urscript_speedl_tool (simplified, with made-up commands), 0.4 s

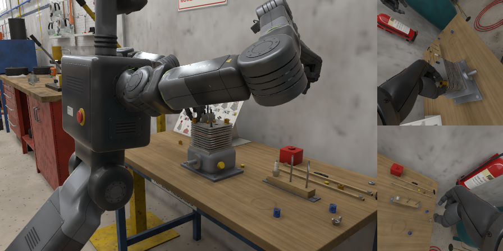R 301 120 871, 0 100 0, 93 0 37, 15, tips 15 26 124, 15 68 125, 6 43 74, -10 41 66, -21 40 59. L 21 265 1173, 16 97 20, -76 -1 66, 6, tips 15 -31 125, 15 -63 125, 7 -43 74, -10 -41 65, -21 -39 60. Base. Camera 1233, 0 24 97, 100 1 0

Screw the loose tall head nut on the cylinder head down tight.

right: speedl(in_tool([0.000, 0.000, 0.000, 0.00, 0.00, 0.00]), a=5)
right: rq_move(216)
right: set_thumb([0.000, 0.000, 0.000])
right: set_index([0.000, 0.000, 0.000])
right: set_middle([0.000, 0.000, 0.000])
right: set_ring([0.000, 0.000, 0.000])
right: set_little([0.000, 0.000, 0.000])
left: speedl(in_tool([-0.001, 0.002, 0.004, 0.04, -0.01, 0.22]), a=5)
left: rq_move(255)
left: set_thumb([0.004, -0.039, -0.014])
left: set_index([0.005, 0.036, -0.013])
left: set_middle([0.000, 0.000, -0.008])
left: set_ring([0.000, 0.000, -0.008])
left: set_little([-0.001, 0.000, -0.008])
set_base([0.000, 0.000, 0.000])
